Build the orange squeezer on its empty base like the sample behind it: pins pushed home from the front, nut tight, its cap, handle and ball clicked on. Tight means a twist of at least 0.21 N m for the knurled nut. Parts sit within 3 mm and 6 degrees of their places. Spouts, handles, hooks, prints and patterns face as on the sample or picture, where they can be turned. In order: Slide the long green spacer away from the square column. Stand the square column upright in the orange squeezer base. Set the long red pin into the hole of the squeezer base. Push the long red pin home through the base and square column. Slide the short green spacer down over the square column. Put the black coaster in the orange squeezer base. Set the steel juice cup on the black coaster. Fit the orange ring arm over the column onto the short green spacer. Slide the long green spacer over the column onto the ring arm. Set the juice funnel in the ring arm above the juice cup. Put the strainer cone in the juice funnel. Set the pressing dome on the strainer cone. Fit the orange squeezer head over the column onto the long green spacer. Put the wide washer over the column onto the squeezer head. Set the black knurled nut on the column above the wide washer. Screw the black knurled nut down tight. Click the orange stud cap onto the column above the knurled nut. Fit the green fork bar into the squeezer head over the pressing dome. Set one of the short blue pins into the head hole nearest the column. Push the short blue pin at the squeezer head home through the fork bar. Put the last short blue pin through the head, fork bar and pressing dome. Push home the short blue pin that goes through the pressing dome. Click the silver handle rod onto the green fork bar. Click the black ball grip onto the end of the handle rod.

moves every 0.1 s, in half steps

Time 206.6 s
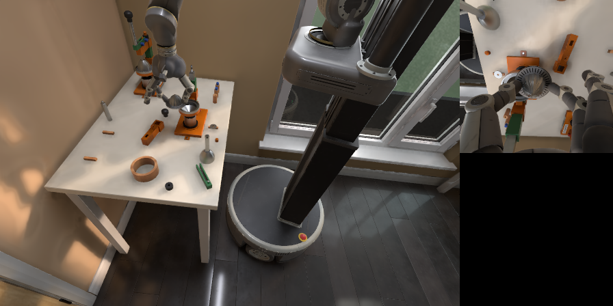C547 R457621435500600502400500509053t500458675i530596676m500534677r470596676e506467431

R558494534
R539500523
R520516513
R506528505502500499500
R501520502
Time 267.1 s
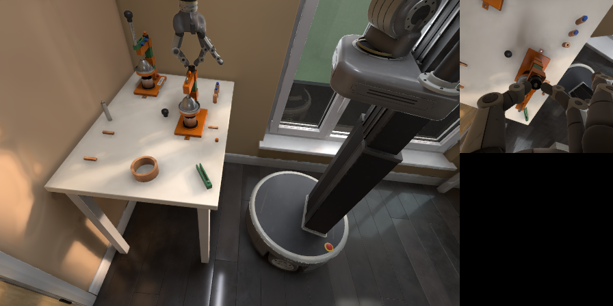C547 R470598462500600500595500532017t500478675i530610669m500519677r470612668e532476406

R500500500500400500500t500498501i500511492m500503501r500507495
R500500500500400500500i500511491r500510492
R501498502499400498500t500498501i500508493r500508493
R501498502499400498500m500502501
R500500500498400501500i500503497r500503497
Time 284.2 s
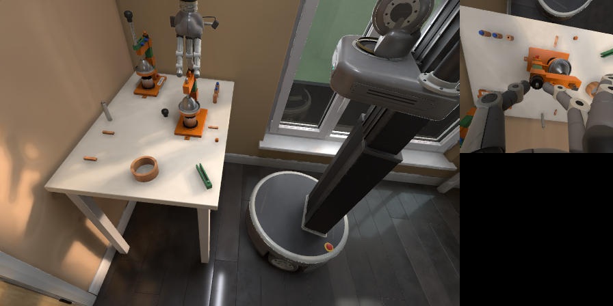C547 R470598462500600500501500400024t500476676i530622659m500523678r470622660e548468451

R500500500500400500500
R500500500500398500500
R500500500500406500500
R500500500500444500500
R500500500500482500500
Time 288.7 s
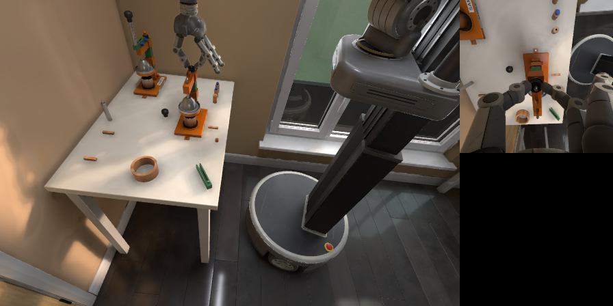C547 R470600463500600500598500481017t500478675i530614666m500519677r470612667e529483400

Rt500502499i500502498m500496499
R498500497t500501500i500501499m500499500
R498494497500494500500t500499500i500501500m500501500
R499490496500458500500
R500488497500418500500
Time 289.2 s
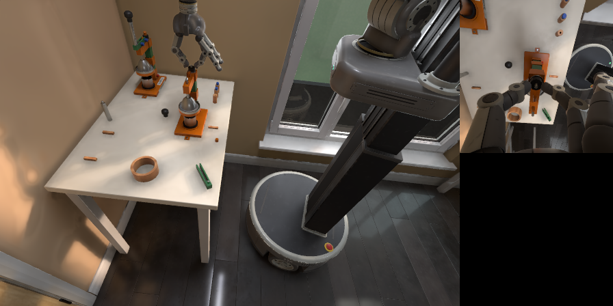C547 R470599462500600500600500503019t500478675i530613666m500520677r470612667e530481400

R501492502500402500500t500499500i500504497m500501500r500504497
R500498503500400500500i500507494m500502501r500508494
R500500500500398500500t500498501i500508493r500510493
R500498500498398501500i500507494m500502501r500508494
R500498500500400500500i500505496r500505496
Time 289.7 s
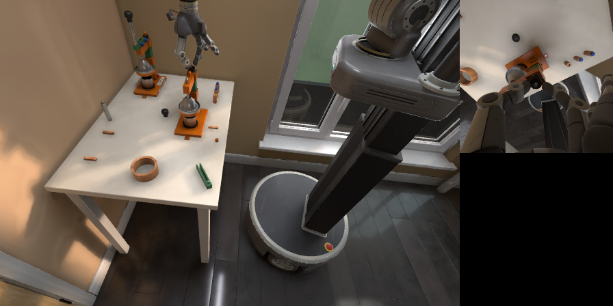C547 R470598462500600500553500585022t500476676i530622659m500522678r470622659e534473411

R501500502500400500500
R500500500500400500500i500501499
R500500500500400500500r500501499
R500500500500400500500
R500500500499400498500i500501499r500502498
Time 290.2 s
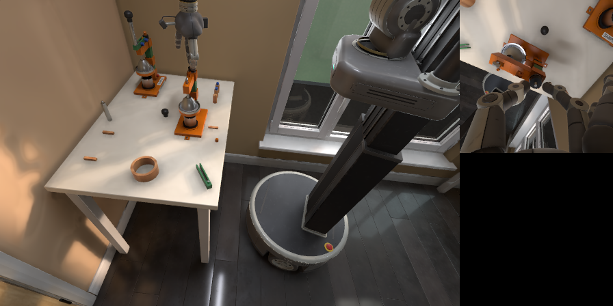C547 R470598462500600500460500591023t500476676i530624657m500522678r470623659e538469422

R500500500499398498500
R500500500500398500500
R501498502500400500500
R503498500500400500500
R500500500500400500500
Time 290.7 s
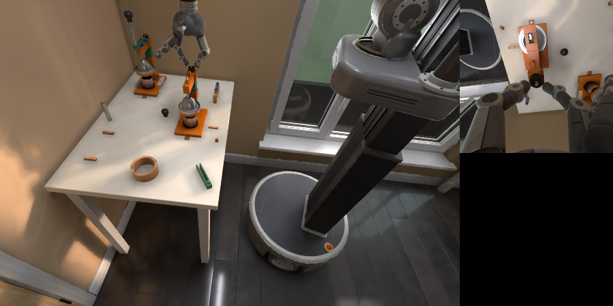C547 R470598462500600500404500526023t500476676i530625657m500522678r470623659e541467432

R500502500500400500500
R500500500500400500500
R500500500499400498500
R500500500499400498500
R501500502500400500500
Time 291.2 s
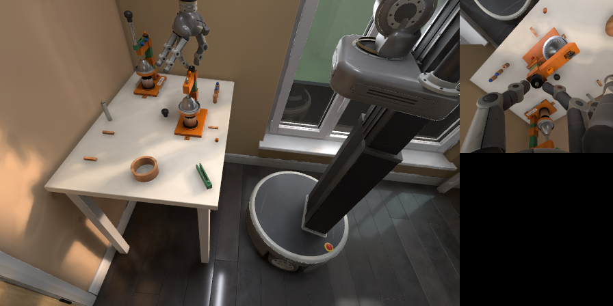C547 R470598462500600500424500435023t500476676i530625657m500522678r470623659e544467442

R503500500500400500500
R500500500500400500500e509504526
R500500500500400500500
R500500500500400500500
R500500500500400500500
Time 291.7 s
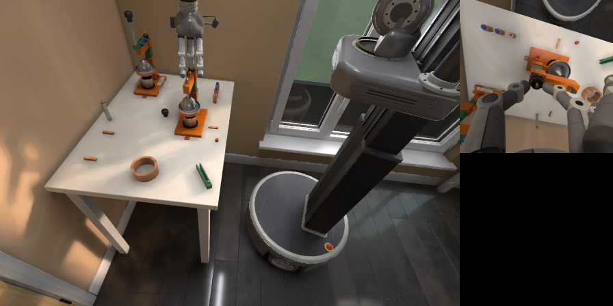C547 R470598462500600500521500402023t500476676i530625657m500522678r470623659e547468450

R500500500500398500500
R500500500500398500500
R500500500499406498500
R500500500500444500500
R500500500500482500500
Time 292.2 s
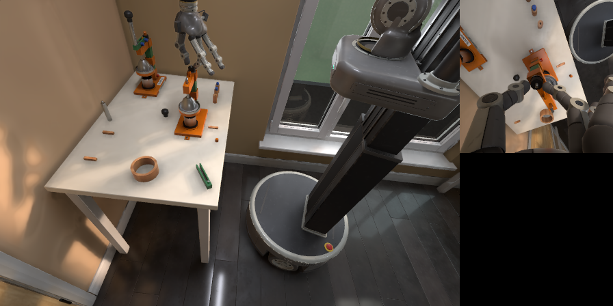C547 R470598462500600500582500442023t500476676i530625657m500522678r470623659e550470457

hold
hold
R500508500t500501500r500502498
R500514500t500504499i500498502m500495499r500501499
R500514500t500502500i500500501m500498500r500502498
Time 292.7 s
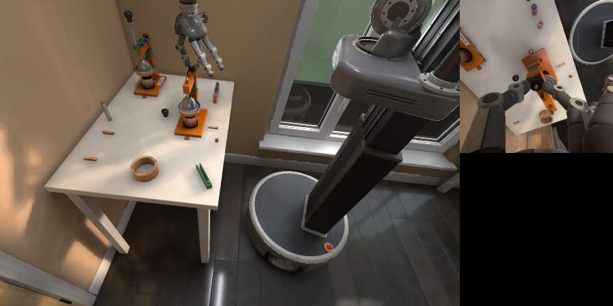C547 R470600462500600500582500442020t500477676i530624657m500520678r470622660e549471458

R500508500500508500500t500504498i500499501m500494498r500502498
R500506500500542500500t500505499i500495504m500493498r500499501
R500506500500580500500i500494505r500497502
R500504500500598500500t500504499i500497502r500497503
R501504502500602500500
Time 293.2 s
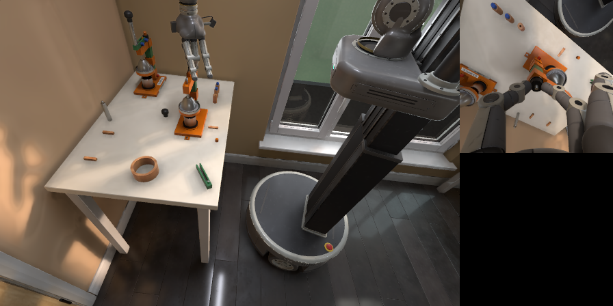C547 R470600462500600500535500406018t500478676i530614666m500520677r470618662e547470454

R501504502500602500500i500502498r500495504
R500504500500602500500i500503498r500496503
R500504500500600500500
R498504501500600500500i500503498r500498502
R500504503500602500500r500497502
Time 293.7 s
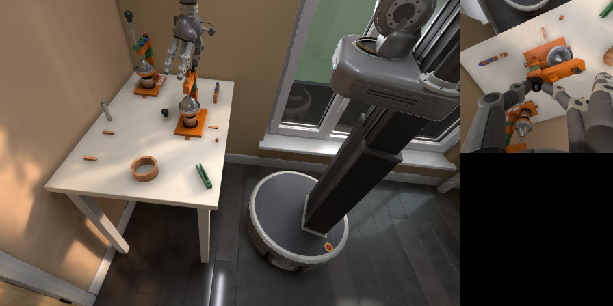C547 R470600462500600500443500418018t500478675i530615665m500520678r470614666e545468446

R500504503500596500500
R500504503500558500500i500499500
R500504503500520500500r500498501
Ri500499501r500497502
Ri500495504r500497502
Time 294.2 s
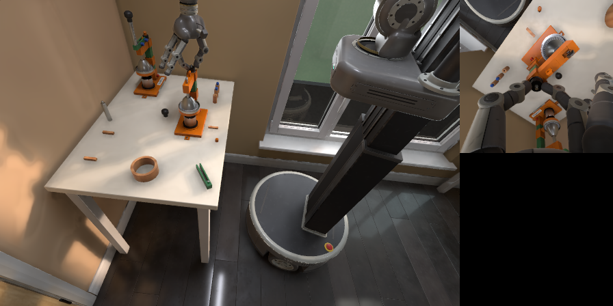C547 R470600462499600500418499443018t500478675i530614666m500520678r470609669e543468442

Rt500503499i500495503m500495498
Rt500501500i500500499m500498500r500501500
Rt500499500m500501500r500502499
Rt500498500m500502500
Rt500496500i500502499m500503500r500503498
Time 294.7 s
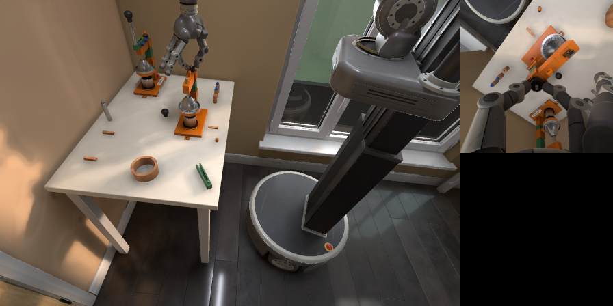C547 R470600462499600500418499443021t500477676i530613666m500522678r470609670e543468442

Rt500495500m500504500r500504497
Rt500494500i500505496m500504500r500505496
Rt500496500i500508494m500504500r500505496
R500500500i500508493r500514489
R500502500i500506495m500500501
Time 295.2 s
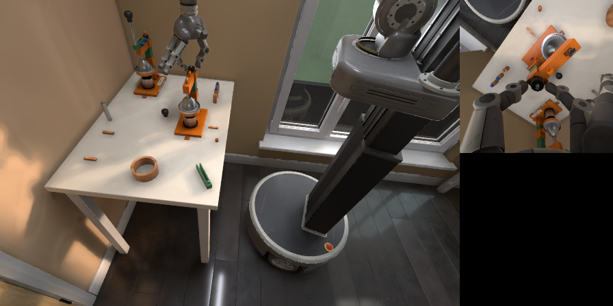C547 R470601462499600500418499443033t500471676i530621660m500528678r470616664e543468442

R500506500m500499500r500511491
R502506499m500499500
R500504500i500501499r500503497
R500502500
hold
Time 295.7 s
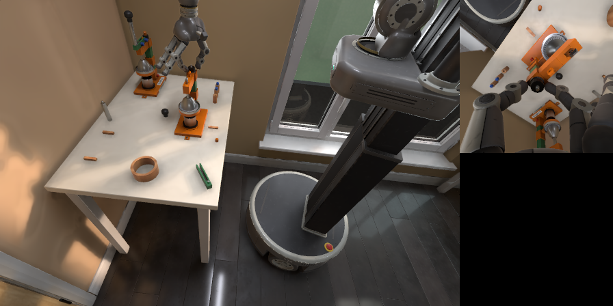C547 R470602462499600500418499443033t500471676i530624657m500527678r470622659e543469442

Rr500503497
hold
Rt500504500m500496500r500503497
Rm500495500
Rt500505500m500495500
R500500500t500504500m500501500r500503497
Rt500499500m500498499
Rt500508497i500498502m500485495r500502498
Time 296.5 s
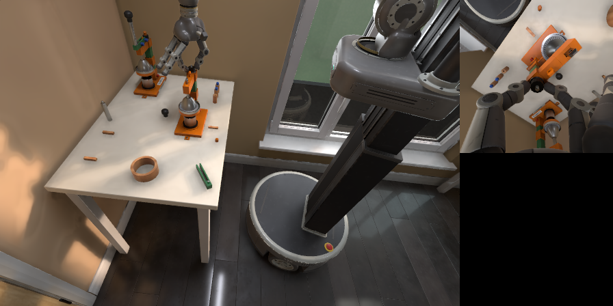C547 R470602462499600500418499443026t500476676i530624657m500525678r470621660e543469442

Rt500519492i500494505m500467486r500499501
Rt500530486i500493506m500454474r500496504
R501498502500504500500t500529486i500492506r500493505
R501498502500524500500i500492506m500456475r500492506e494500485
R500498500500544500500t500527487i500492506m500458477r500492505
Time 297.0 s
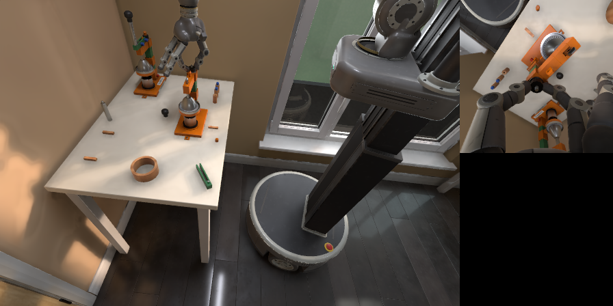C547 R470602462499600500416499446019t500478675i530616664m500521677r470614665e542469440

R500498500502550499500t500526488i500492505m500459478r500492505
R501498502502544499500t500525489i500492505m500460479r500493505
R501498502500530500500i500492505r500492505
R501498502500516500500i500492505m500461480r500495503
Rt500524489i500492504r500501499
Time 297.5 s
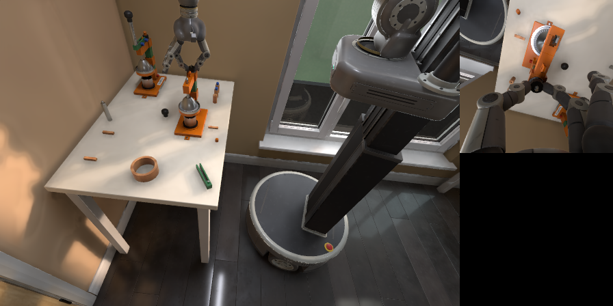C547 R470602462500600500402500481019t500478675i530603673m500521677r470602674e541469437

Rr500500499
hold
Ri500497501r500496502
R500498500500502500500m500462480r500494503
R500498500500514500500
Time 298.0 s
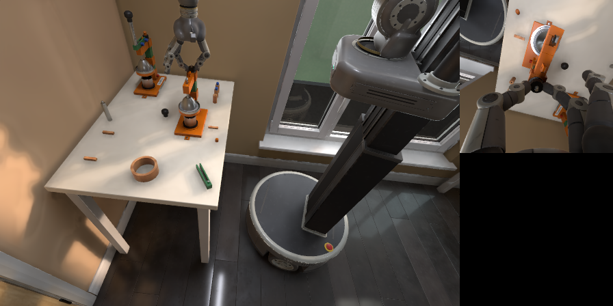C547 R470602462499600500402499482019t500478675i530595676m500521677r470599674e541469437

R501498502499528498500
R501498502499532498500
R501498502500528500500
R502498499500518500500
R500498500500510500500
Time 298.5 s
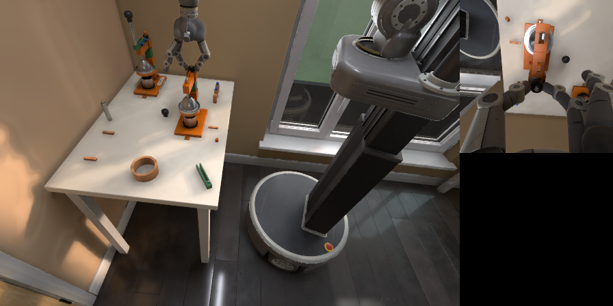C547 R470602462500600500400500505019t500478675i530595676m500521677r470596676e540469435

hold
hold
R501498502500512500500
R501498502500526500500
R500498500502530499500
